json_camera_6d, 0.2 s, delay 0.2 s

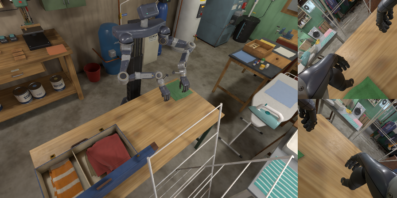R 151 -13 1492, -9 68 73, 69 57 -44, 37, tips 15 21 124, 21 73 126, 4 73 125, -12 73 121, -28 75 109. L 328 -94 1587, -9 68 73, -40 -69 60, 36, tips 15 -21 124, 21 -73 126, 4 -72 126, -13 -73 122, -28 -75 110. Base. Camera 1235, 9 -68 -73
{"right": {"position": [0.151, -0.013, 1.492], "rotation": [0.715, -0.470, 0.517, 0.694, 0.568, -0.443], "gripper": 0.037, "thumb": [0.015, 0.021, 0.124], "index": [0.021, 0.073, 0.126], "middle": [0.004, 0.073, 0.125], "ring": [-0.012, 0.073, 0.121], "little": [-0.028, 0.075, 0.109]}, "left": {"position": [0.328, -0.094, 1.587], "rotation": [-0.910, 0.244, -0.334, -0.405, -0.693, 0.597], "gripper": 0.036, "thumb": [0.015, -0.021, 0.124], "index": [0.021, -0.073, 0.126], "middle": [0.004, -0.072, 0.126], "ring": [-0.013, -0.073, 0.122], "little": [-0.028, -0.075, 0.110]}, "base": [0.000, 0.000, 0.000]}

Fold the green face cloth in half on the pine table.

{"right": {"position": [0.151, -0.013, 1.492], "rotation": [0.715, -0.471, 0.516, 0.694, 0.568, -0.443], "gripper": 0.037, "thumb": [0.015, 0.021, 0.124], "index": [0.021, 0.073, 0.126], "middle": [0.004, 0.073, 0.125], "ring": [-0.012, 0.073, 0.121], "little": [-0.027, 0.075, 0.109]}, "left": {"position": [0.328, -0.094, 1.586], "rotation": [-0.911, 0.244, -0.333, -0.405, -0.693, 0.596], "gripper": 0.036, "thumb": [0.015, -0.021, 0.124], "index": [0.021, -0.073, 0.126], "middle": [0.004, -0.072, 0.126], "ring": [-0.013, -0.074, 0.122], "little": [-0.028, -0.075, 0.110]}, "base": [-0.014, 0.091, -0.009]}
